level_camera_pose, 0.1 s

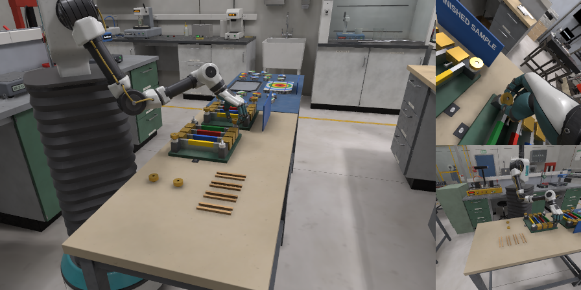R 64 450 1184, 0 100 0, 99 0 -15, 21, tips 15 31 124, 21 68 125, 4 66 125, -12 63 121, -28 65 109. Base. Camera 1381, -1 43 90, 100 1 0
R516612546500600500599500485021t500500500i500500500m500500500r500500500l500500500 B500500500

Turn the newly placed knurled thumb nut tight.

R516612546500600499593500462007t506534484i498477492m500489496r500498500l501499500
